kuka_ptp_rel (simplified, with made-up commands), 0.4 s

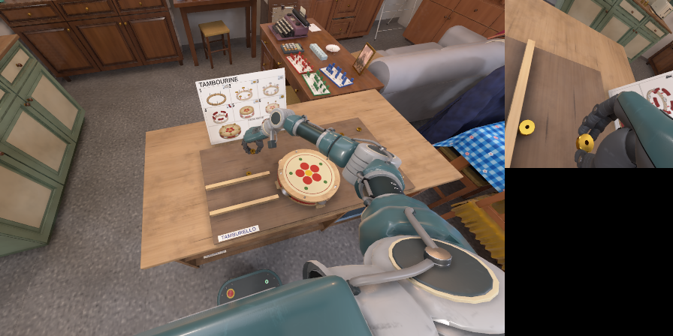R joints 49 37 -62 65 90 -51 -53, 611 -159 103, 0 -1 -100, 46 89 0, 17, tips 15 30 124, 24 61 125, 6 63 125, -10 41 58, -21 41 52. Torso joints 855. Base. Camera 122 -22 762, 52 -14 -84, -27 -96 0

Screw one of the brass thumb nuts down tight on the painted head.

PTP_REL {A1 3.12, A2 -0.81, A3 -1.20, A4 -8.39, A5 8.05, A6 -25.06, A7 -40.14}
GRIP(2.1)
SET_thumb({thumb_x -0.3, thumb_y -3.0, thumb_z 1.0})
SET_index({index_x 0.3, index_y 1.6, index_z 0.3})
SET_middle({middle_x 0.3, middle_y 1.9, middle_z 0.2})
SET_ring({ring_x -0.8, ring_y 1.8, ring_z -1.7})
SET_little({little_x -0.4, little_y 1.1, little_z -0.9})
SET_torso({t1 1.0})
